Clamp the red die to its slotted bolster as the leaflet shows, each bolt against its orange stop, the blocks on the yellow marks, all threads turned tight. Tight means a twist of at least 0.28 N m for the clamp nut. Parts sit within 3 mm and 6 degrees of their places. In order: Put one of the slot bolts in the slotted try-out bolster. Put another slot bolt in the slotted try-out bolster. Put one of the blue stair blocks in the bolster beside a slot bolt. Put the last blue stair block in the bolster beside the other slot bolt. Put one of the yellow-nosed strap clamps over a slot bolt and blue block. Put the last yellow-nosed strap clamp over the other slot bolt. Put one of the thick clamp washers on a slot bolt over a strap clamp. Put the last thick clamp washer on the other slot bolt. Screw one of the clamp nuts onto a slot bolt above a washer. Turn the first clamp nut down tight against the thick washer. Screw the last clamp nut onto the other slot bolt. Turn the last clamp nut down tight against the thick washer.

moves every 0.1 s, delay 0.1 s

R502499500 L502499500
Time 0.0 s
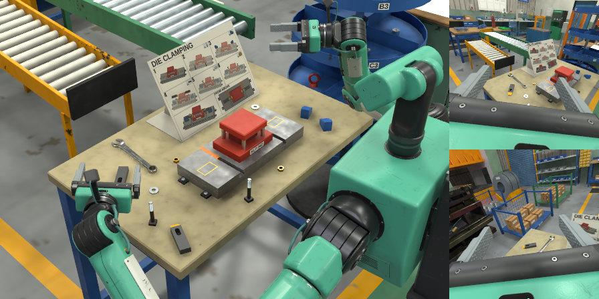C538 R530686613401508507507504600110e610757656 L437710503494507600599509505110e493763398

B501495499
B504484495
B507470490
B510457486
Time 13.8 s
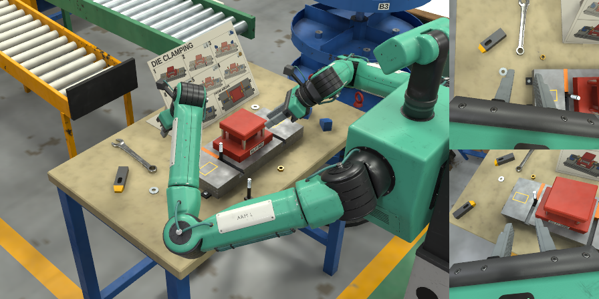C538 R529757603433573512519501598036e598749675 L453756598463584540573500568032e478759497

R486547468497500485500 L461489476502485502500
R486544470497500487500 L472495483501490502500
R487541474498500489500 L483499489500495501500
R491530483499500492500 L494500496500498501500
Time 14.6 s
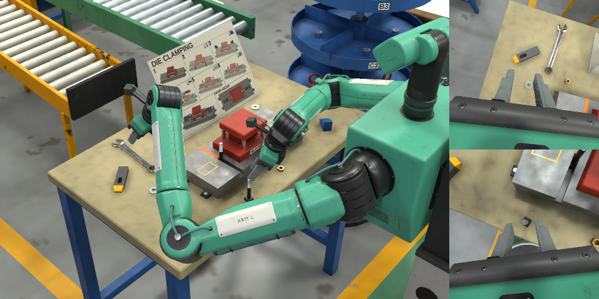C538 R520785585455589509519500598036e586759660 L436753587453582533558500581032e478756492

hold
L502499500
R501499500
L503498501
R502498500 L503498501
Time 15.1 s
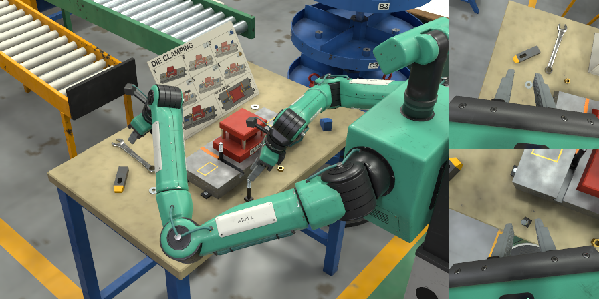C538 R520785585455589509519500598036e586759660 L436752587453582533558500581032e478756492

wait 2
L502499500
hold
R501501500
R500505500
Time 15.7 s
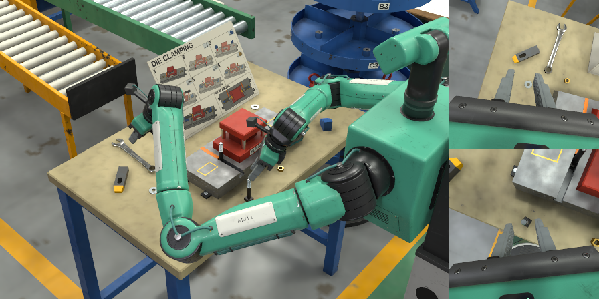C538 R520785585455589509519500598036e586759660 L437752588453582533558500581032e478757493

R499511500500501499500
R497517501
R495518501
R496515501
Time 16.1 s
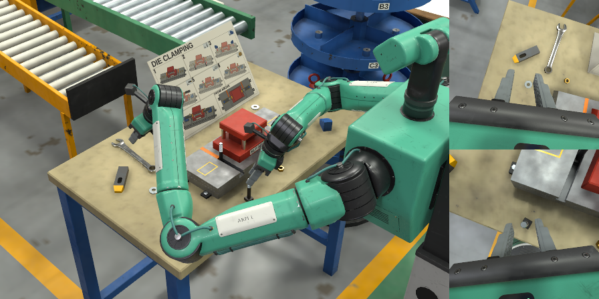C538 R517793585456589509520500598036e587762660 L436753588453582533558500581032e478757493

R498511500
R500506500
R501503500
hold
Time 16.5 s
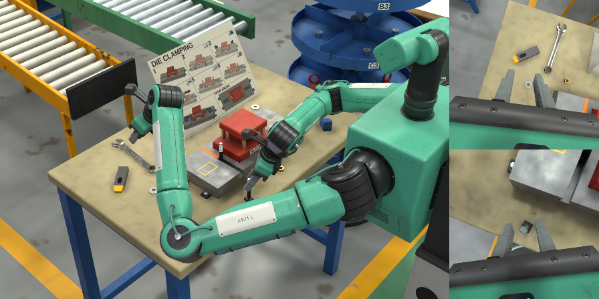C538 R517795585456589509520500598036e588764659 L436752588453582533558500581032e478757493

hold
R501498500500500500464
hold
hold
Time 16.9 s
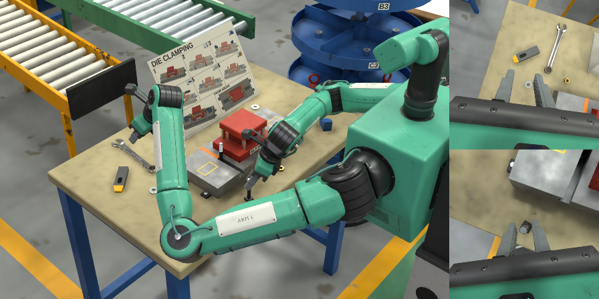C538 R517795585456589509520500598011e588764659 L436752588453582533558500581032e478757493

hold
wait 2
R502497501
R504493503
R509486510500499500500
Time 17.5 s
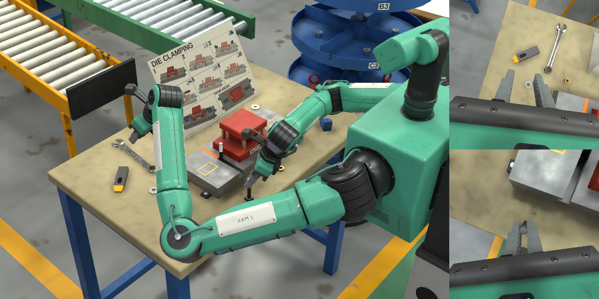C538 R517794586456589509520500598011e588763660 L436753588453582533558500581032e478757493

R514482519500498500500
R522482531500498500500
R528484540500497500500
R531487545500496500500
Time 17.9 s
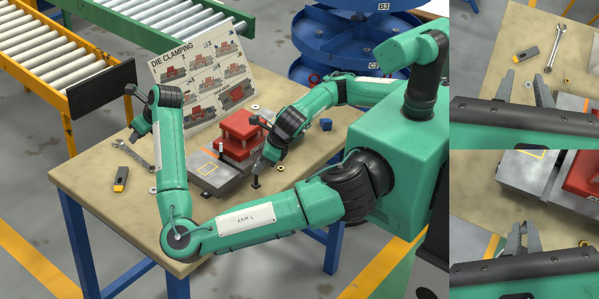C538 R525787598456589507516500599011e598760671 L436753588453582533558500581032e478757493

R532491546500496500500
R532495546500496500500
R532497547500496500500
R531499547500496500500
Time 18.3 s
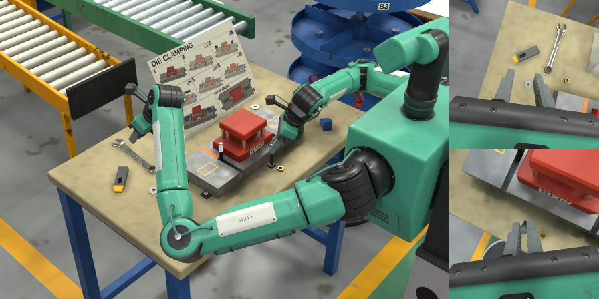C538 R538785619455589504510500600011e622757686 L436752588453582533558500581032e478757492

R530501546500496500500e563491520
R528505544500496500500e560491514
R524508539500497500500e553494508
R516508528
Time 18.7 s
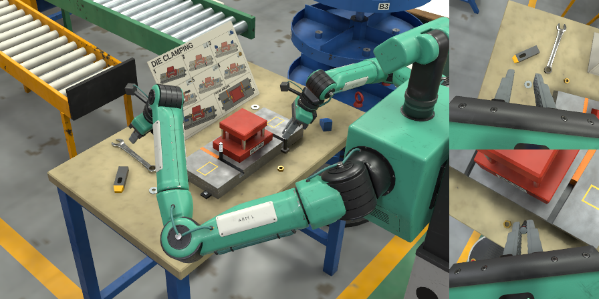C538 R550787639455590501504501600011e648754693 L437752588453582533558500581032e478756492

R509506517500499500500
R504503507
R502501502
R501499500
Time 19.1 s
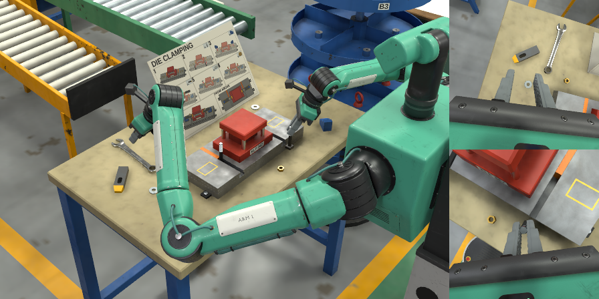C538 R552789644456590501503501600011e654754693 L437753588453582533558500581032e478756492

hold
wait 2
R500499500
R498499502
R496499503501501500500
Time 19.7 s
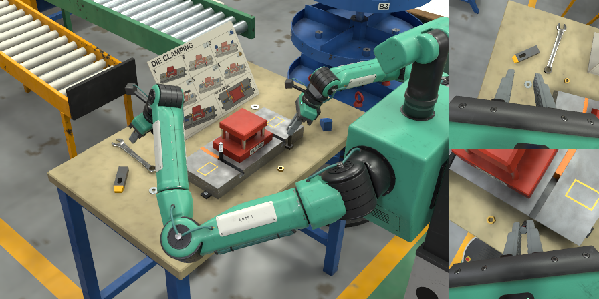C538 R551789644456590501503501600011e654754693 L437752588453582533558500581032e478756492

R495499504
R496500503
R498500502
hold
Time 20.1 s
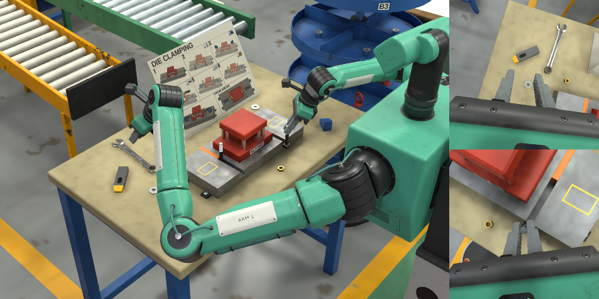C538 R549789646456590502504500600011e653754693 L437752588453582533558500581032e478756492

R500499500
R500500500
hold
R501500500
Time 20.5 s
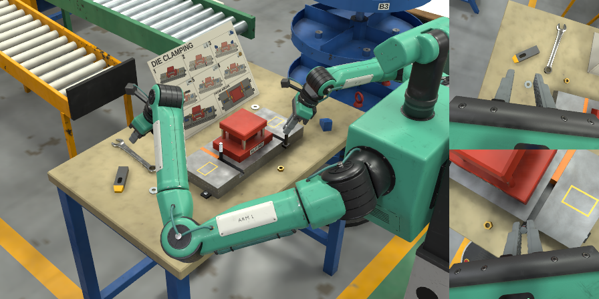C538 R549790646456590502504500600011e652754693 L437752588453582533558500581032e478756492

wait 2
R499500501
R497499503
R491499509
R485499515
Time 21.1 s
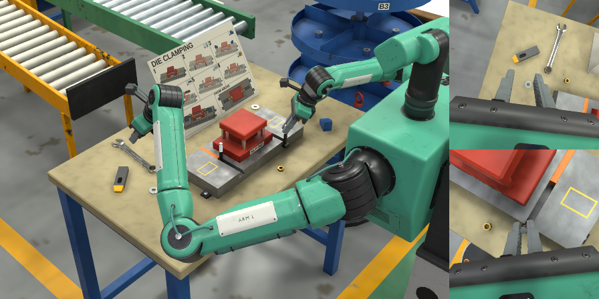C538 R547790648456590502504500600011e651754693 L437752588453582533558500581032e478756492

R479499520
R476499523
R476499523
R478499521
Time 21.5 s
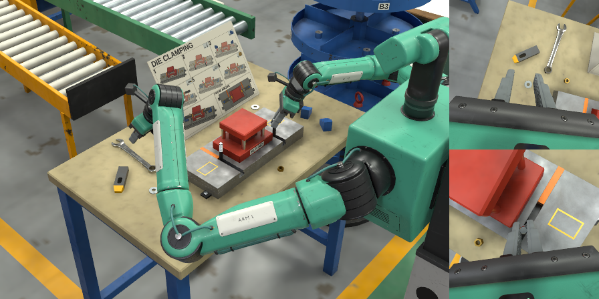C538 R535790658456590502504500600011e646754692 L437752588453582533558500581032e478756492

R483499515
R490499510
R495499505
R498498503e498497501
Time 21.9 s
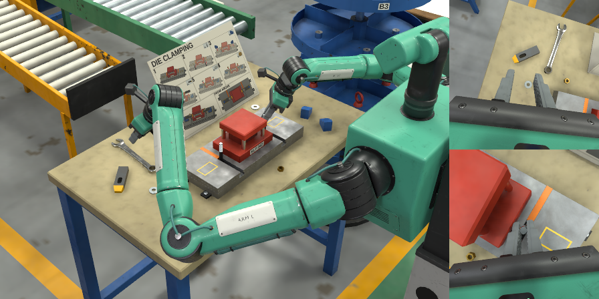C538 R531790662456590502504500600011e643753692 L437752588453582533558500581032e478756492

hold
hold
R500499500
hold
R500499500500500501522
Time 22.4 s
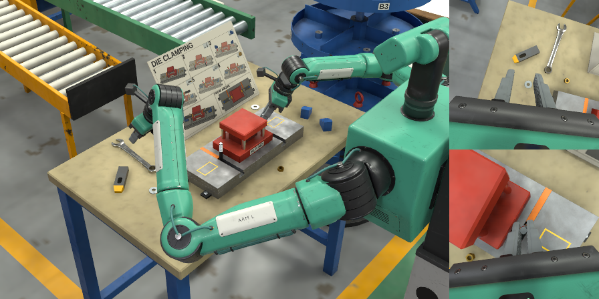C538 R531790662456590501504500600011e642753692 L437752588453582533558500581032e478757492

hold
R501499500
hold
hold
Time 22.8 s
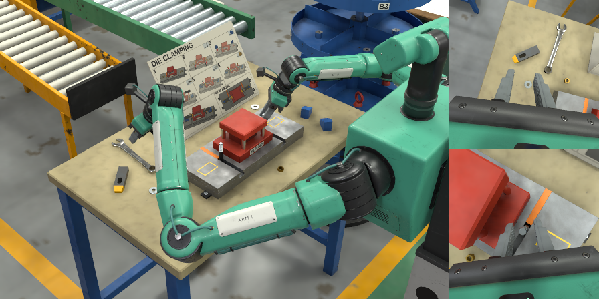C538 R530790662456590501504500600033e643753692 L437752588453582533558500581032e478757492

R501496499
R501492500
R503485500500501500500
R507480500500503499522
R516480502499508498500
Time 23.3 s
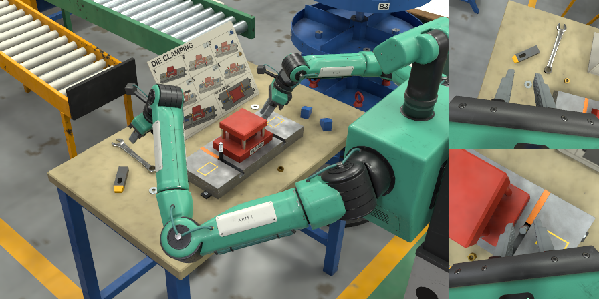C538 R531784663456590502506500600039e643750693 L437752588453582533558500581032e478757492

R525484505499513497500
R534491508499519496500
R539498509498524496500
R541504509498527496500
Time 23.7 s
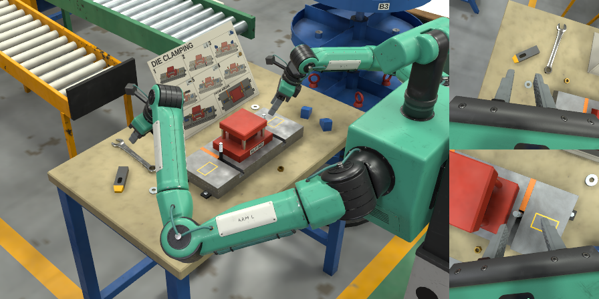C538 R545780666462592512533501594055e650747694 L437752588453582533558500581032e478757492

R541507509499527496500
R540509509500527497500
R539510509501527498500
R540511509502528499500
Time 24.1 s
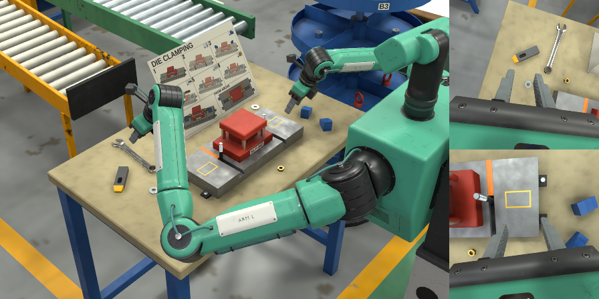C538 R560783670472593523564500577055e661748694 L437752588453582533558500581032e478757492

R540511509502527500500e523499498
R539513509503527500500
R537513510504527501500
R535515510504524502500
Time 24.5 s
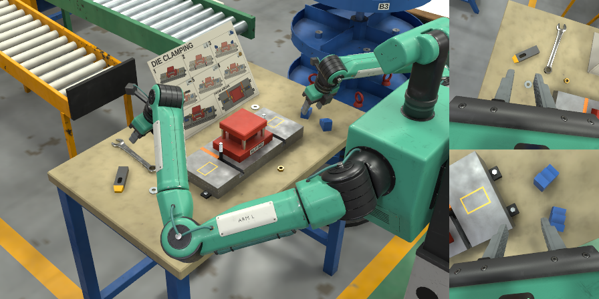C538 R579789675485591538592499539055e671749693 L437752588453582533558500581032e478757492

R532517509504521502500
R524515507503515501500
R515510505502508500500
R507505502501503500500
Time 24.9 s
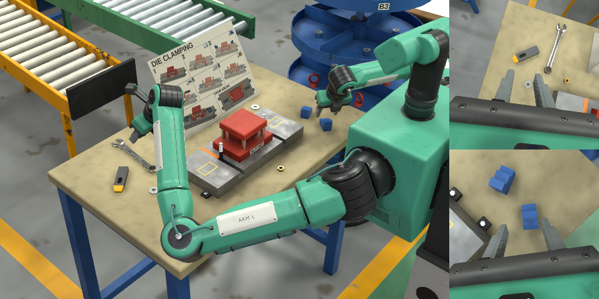C538 R589795679493589545599499517055e679750691 L437752588453582533558500581032e478757493

R502501500500501500500
hold
hold
hold
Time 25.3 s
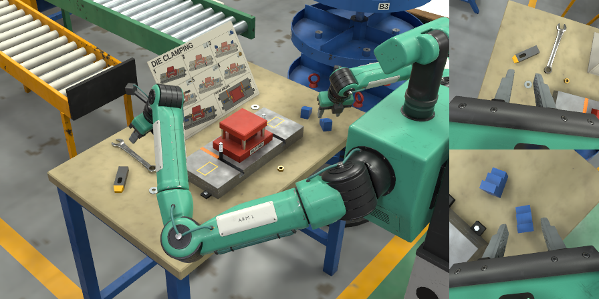C538 R589796679493589545599499516055e679750691 L437752588453582533558500581032e478757493

R500504500
R500510502
R500518504
R500522505500501500500
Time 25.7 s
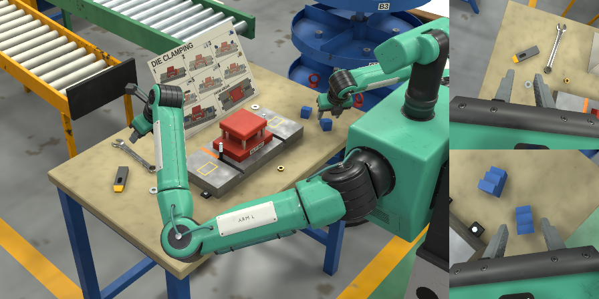C538 R589802681493589545599499516055e680752691 L437752588453582533558500581032e478757493

R500520505
R500515504
R501510502
R501505501
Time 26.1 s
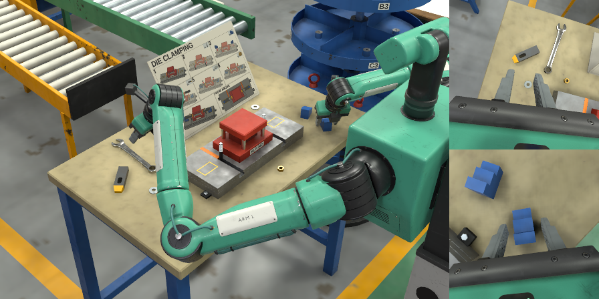C538 R589808682494589545599499515055e680754690 L437752588453582533558500581032e478757493

hold
hold
R500499499500500500460
R500499499500500500460
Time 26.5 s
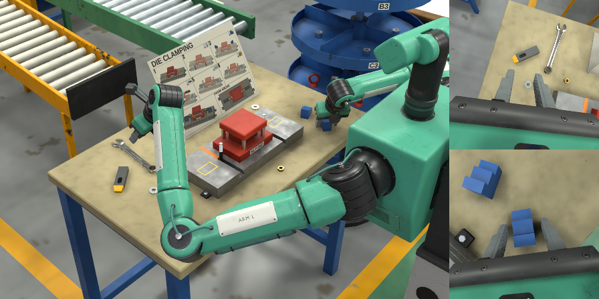C538 R589809682494589545599499515040e680754690 L437752588453582533558500581032e478757493

R501499499500500500460
R501499499500500500471
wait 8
R500495498500499500500
R499490498500497500500
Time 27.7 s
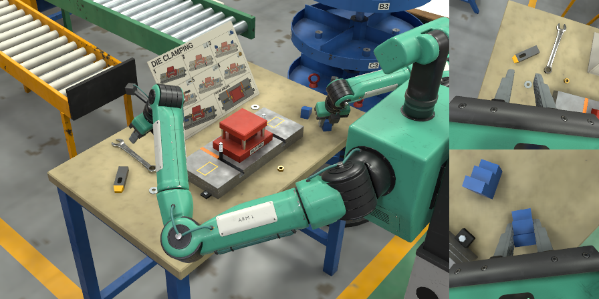C538 R589808682494589544599499516030e680754690 L437752588453582533558500581032e478757493

R496481499501490500500
R493475499501483500500
R490473498500477501500e508483501
R486475497500472501500e509482501
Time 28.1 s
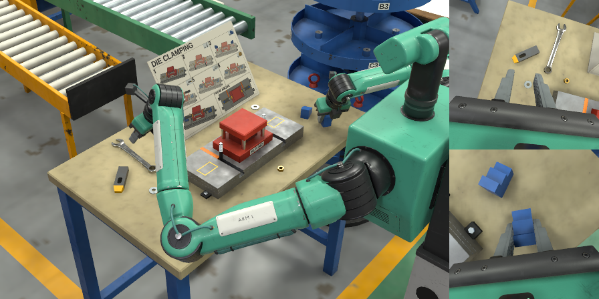C538 R586799682483589542592499539030e683749690 L437752588453582533558500581032e478757492

R483480497500470500500e507487501
R481483496500470500500e504491501
R480485497500470501500e503491501
R478487496500470501500
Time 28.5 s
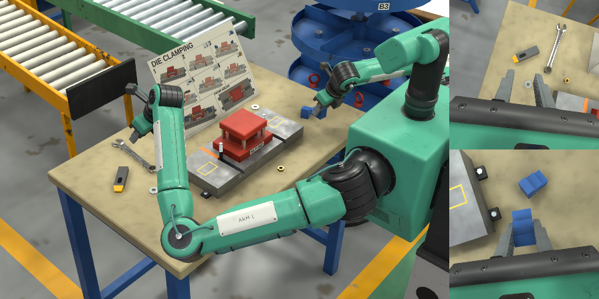C538 R578793681469590532570499572030e685744691 L437752588453582533558500581032e478757493

R478489495500470500500
R478490496500470500500
R478492496499470501500
R478493495499470501500
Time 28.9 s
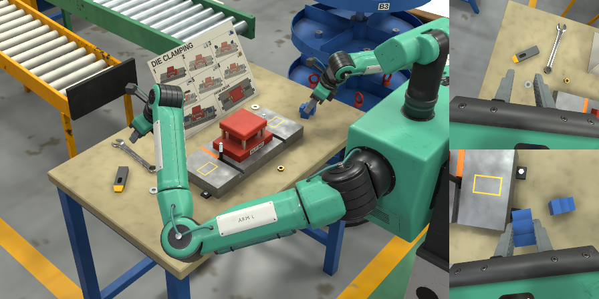C538 R568789679458590514531500595030e682743692 L437752588453582533558500581032e478757493

R478493495500470501500
R478494495500470501500
R478496495500470501500
R479498496501470500500
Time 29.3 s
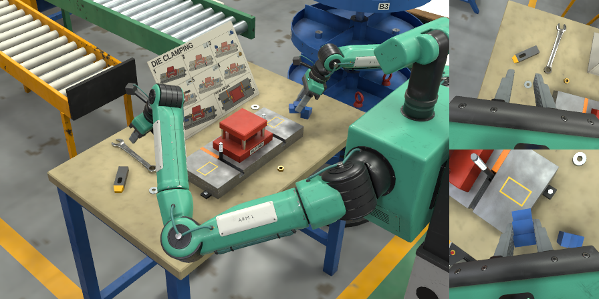C538 R558788677456590492485502599030e674745694 L437752588453582533558500581032e478757493

R480499496501470500500e470503504
R480500495500471501500e468503503
R480503496500472501500e466505502
R481506496500474501500
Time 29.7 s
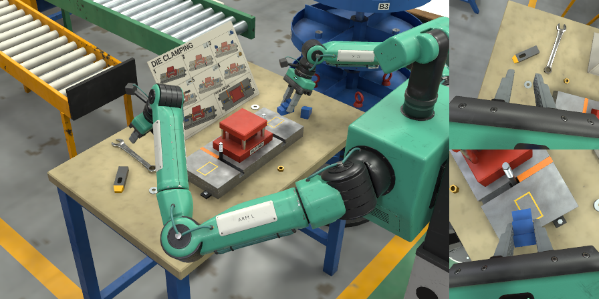C538 R548789675465590472439502579030e661746695 L437752588453582533558500581032e478756492

R485507497500482501500
R490506498500490500500
R497503499500495500500
hold
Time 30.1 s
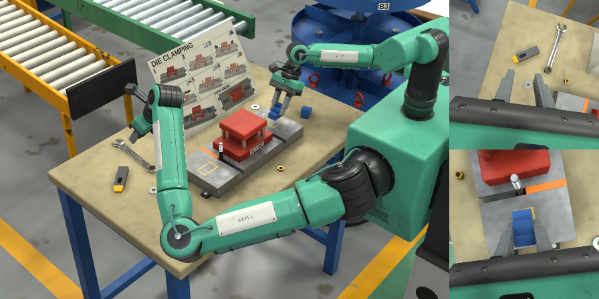C538 R543792674472589465425502566030e653748694 L437752588453582533558500581032e478756492

hold
hold
R500500499
R500503499
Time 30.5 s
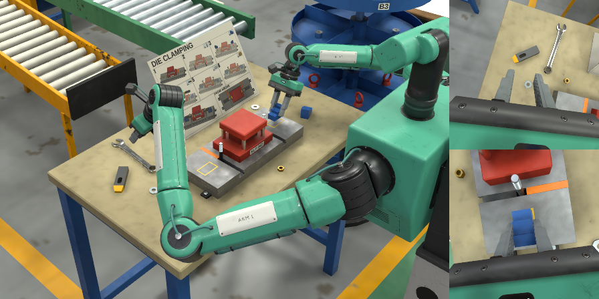C538 R543792674471589465425502566030e653749694 L437752588453582533558500581032e478756492

R501506499
R501508499501501501500
R501508499
R501506499
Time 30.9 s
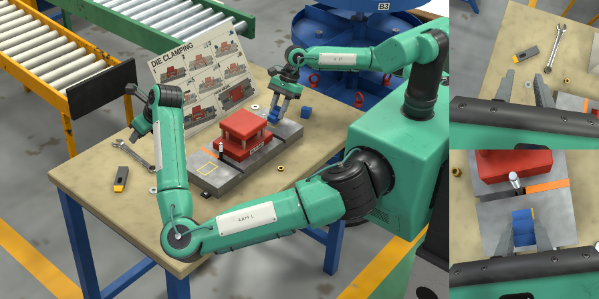C538 R543796674471589466426501567030e653750694 L437752588453582533558500581032e478757492

R501502499
R501501499
hold
hold
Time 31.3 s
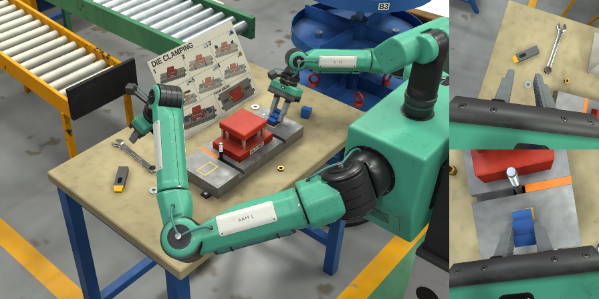C538 R543798674470589466426500567030e653751694 L437752588453582533558500581032e478756492

R501500499500500500518
hold
hold
hold
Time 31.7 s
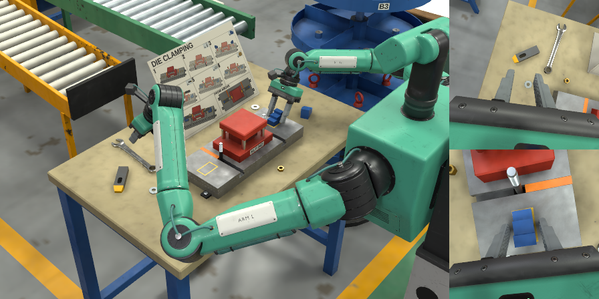C538 R543798674470589466426500567048e653751694 L437752588453582533558500581032e478757492

R501497500
R501494500
R501487499
R502479499500501500500
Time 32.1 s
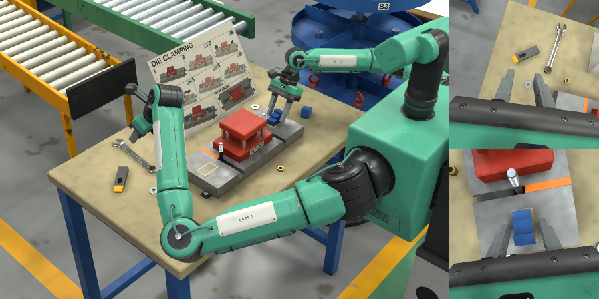C538 R543794674470589466426501567048e653750694 L437752588453582533558500581032e478757492

R503470501501506500500
R506463504502512499500
R512462508502518499528
R519467513502524500500
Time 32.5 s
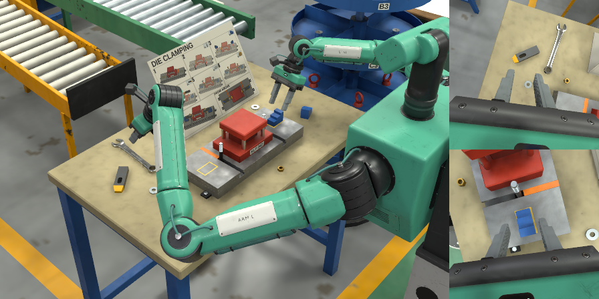C538 R545781676466590474438499579061e657743695 L437752588453582533558500581032e478757492

R527480518502527501500
R532493522501527502500
R534505524501527503500
R534514523500527504500
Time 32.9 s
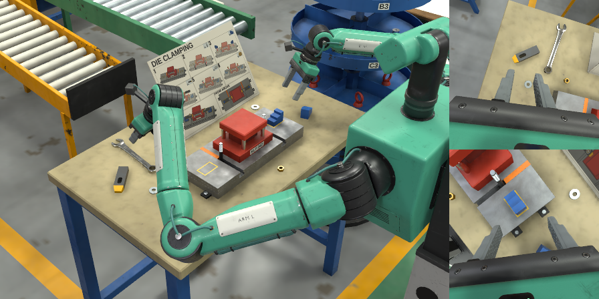C538 R560778687455589495480496598076e675740694 L437752588453582533558500581032e478757492

R532521522500527505500e543499489
R530524521500527507500e538497488
R527526520499526508500
R523529518499523508500
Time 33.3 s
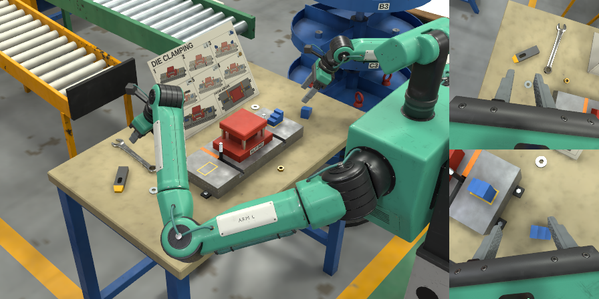C538 R572789697447584514521497598076e693739689 L437752588453582533558500581032e478757493

R517527514499517506500
R511520510499511504500
R505511505500506502500
R503504502
